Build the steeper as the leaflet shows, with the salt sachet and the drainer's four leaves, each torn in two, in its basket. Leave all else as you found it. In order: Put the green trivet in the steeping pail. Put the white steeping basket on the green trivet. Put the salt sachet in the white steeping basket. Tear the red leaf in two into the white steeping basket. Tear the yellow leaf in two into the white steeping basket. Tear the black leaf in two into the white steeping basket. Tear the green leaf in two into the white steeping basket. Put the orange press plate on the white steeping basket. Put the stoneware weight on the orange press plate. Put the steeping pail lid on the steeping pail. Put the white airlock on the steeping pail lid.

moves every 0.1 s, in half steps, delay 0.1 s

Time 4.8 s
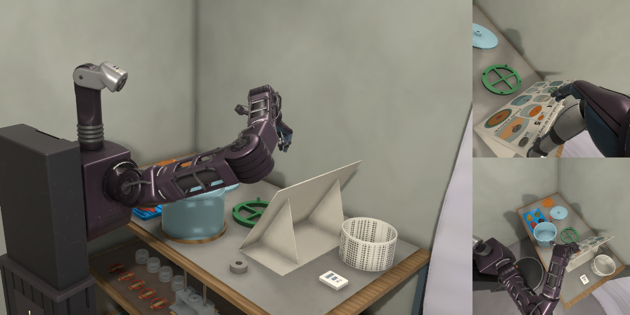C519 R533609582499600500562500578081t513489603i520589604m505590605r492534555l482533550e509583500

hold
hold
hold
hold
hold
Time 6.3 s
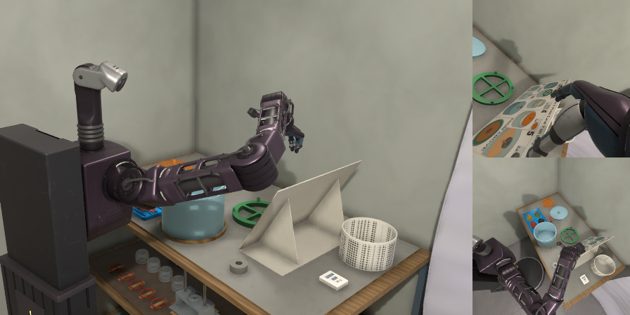C519 R542611586496599512567494574081t513489603i520589604m505590605r492534555l482533550e513589501

R516506510508504502500
R505502505
hold
hold
hold
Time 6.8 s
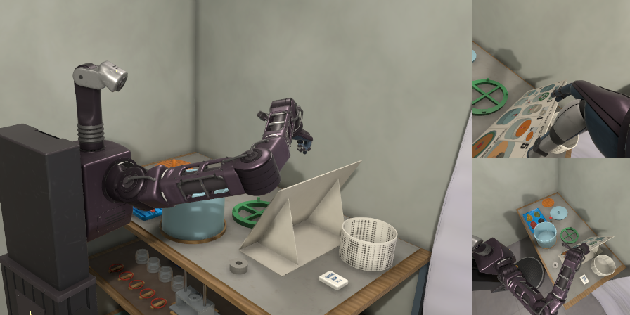C519 R547613589495598518570490571081t513489603i520589604m505590605r492534555l482533550e514592503

hold
R496498501
R494496501
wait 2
R498500502
hold
R495512513t500511501i500485501m500488500
R493530535498500500500t500512501
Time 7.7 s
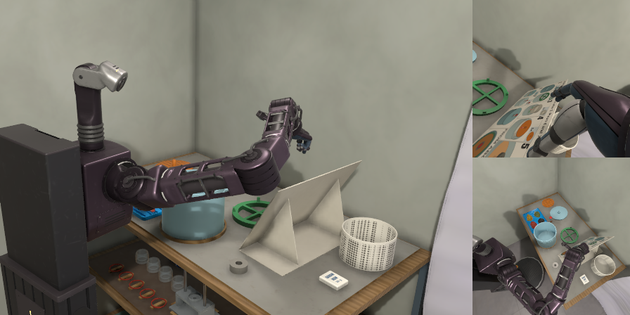C519 R546613589495598518570490571081t513489603i520589604m505590605r492534555l482533550e514592503

R488550557494502501500t500513501i500487500m500488500
R485564570492502500500t500512500i500490500m500488500
R484572576492500500500t500513500i500494500m500488500
R484574578494500501500t500506500i500495500m500489500
R484572578494500501500t500504500i500495500m500495500
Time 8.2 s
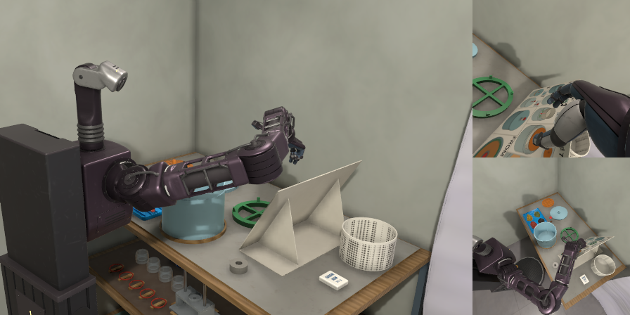C519 R544626603495599513570495571050t513508605i520569606m505571605r492534555l482533550e517589515

R484572578492502498500t500500499i500499500m500499500
R484572578492502498500t500510499i500495500m500496499r500500499l500500499
R484572578494500501500t500503500i500499500m500499500r499500500l501500500
R484572578494500501500t500509499i500494499m500494499r500500499l500500499
R484572578492502498500t500498501i500501500m500501501r500500501l500500501
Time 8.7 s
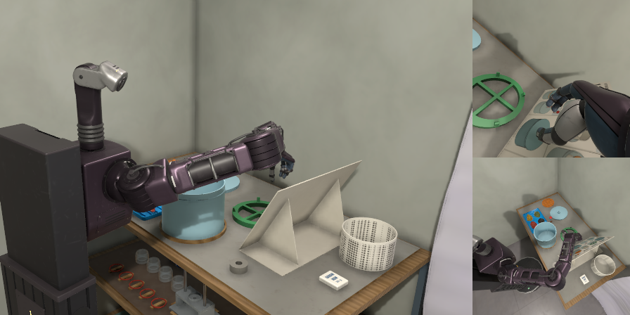C519 R540645623494600506571500571035t513516604i520564605m505564605r492534555l482533549e518592538

R484570578492502498500i500501500m500501500
R484572578492502498500
R484570576494500499500t500498500
R484568574494500499500m500501500
R486560567494502499500
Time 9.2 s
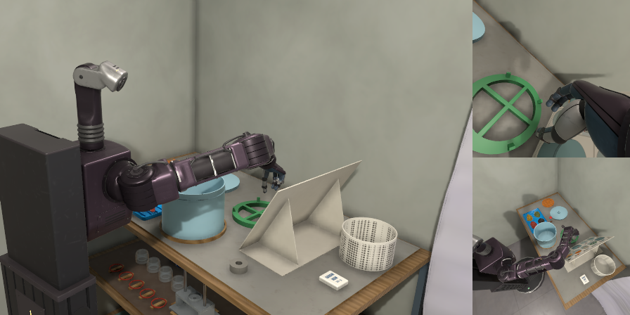C519 R537665643494600498571506570037t513515605i520564605m505564605r492534556l482533550e513602563

R488550557496502499500
R492534537498500500500
R497514516
hold
hold
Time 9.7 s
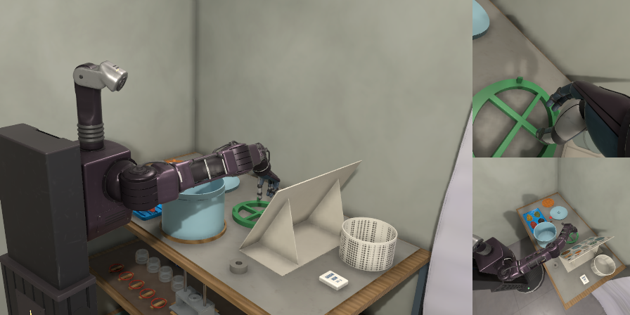C519 R535676655493600494571509570038t513514605i520564605m505565605r492534556l482533550e504614578

hold
hold
R494526499498502500500t500505500i500495500m500495500e495510505
R493554496t501509498i500496499m500496499r500500499l501500499e490522510
R495568495t500504500i500496500m500496500l501500500e490534508
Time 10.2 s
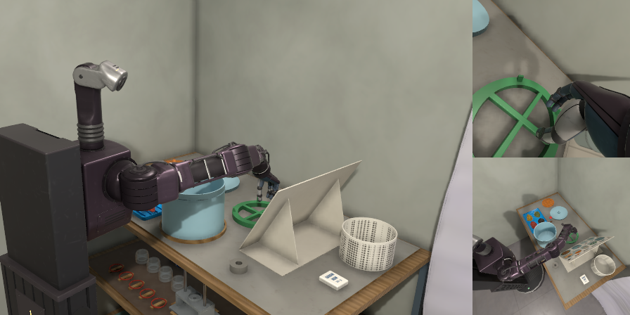C519 R534680655493600494572509569034t513516605i520562605m505563605r492534556l482533550e504614578

R497564495t501510498i500495499m500495499l500500499e492542507
R496552497t501519494i499490498m500490497r500500498l500500498
R496538499t500504500i500498500m500498500r500501500l500500499
R498522500t499492502i500503501m500503501r500500501l500500501
hold
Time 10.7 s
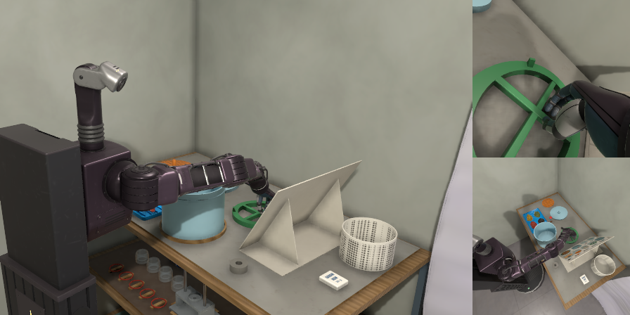C519 R534693655494600494572509569011t513532601i519555604m505555604r492534554l482533549e501623580

Rt499485503
Rt500494501
Rt500499500
hold
R498496500
